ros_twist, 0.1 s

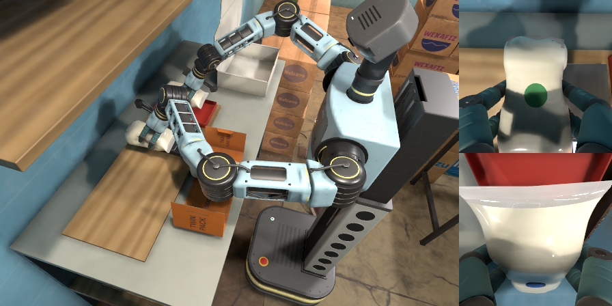R 632 -188 912, 47 -1 -88, 0 100 -1, 53, tips 18 -35 131, 19 35 131, -19 36 131, -19 -35 131. L 656 71 922, 47 0 -88, 0 -100 0, 53, tips 19 33 131, 19 -36 131, -19 -37 131, -19 37 131. Base. Camera 242 656 1636, 14 -63 -76, -96 -28 6

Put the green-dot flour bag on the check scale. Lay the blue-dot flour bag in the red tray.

right_twist: {linear: {x: 0.000, y: -0.004, z: -0.001}, angular: {x: 0.02, y: 0.00, z: 0.00}}
right_gripper: {position: 0.038}
right_thumb: {thumb_x: 0.000, thumb_y: 0.000, thumb_z: 0.000}
right_index: {index_x: 0.000, index_y: 0.000, index_z: 0.000}
right_middle: {middle_x: 0.000, middle_y: 0.000, middle_z: 0.000}
right_ring: {ring_x: 0.000, ring_y: 0.000, ring_z: 0.000}
left_twist: {linear: {x: 0.016, y: -0.190, z: -0.057}, angular: {x: 0.00, y: 0.00, z: 0.00}}
left_gripper: {position: 0.038}
left_thumb: {thumb_x: 0.000, thumb_y: 0.000, thumb_z: 0.000}
left_index: {index_x: 0.000, index_y: 0.000, index_z: 0.000}
left_middle: {middle_x: 0.000, middle_y: 0.000, middle_z: 0.000}
left_ring: {ring_x: 0.000, ring_y: 0.000, ring_z: 0.000}
cmd_vel: {linear: {x: 0.000, y: 0.000}, angular: {z: 0.00}}
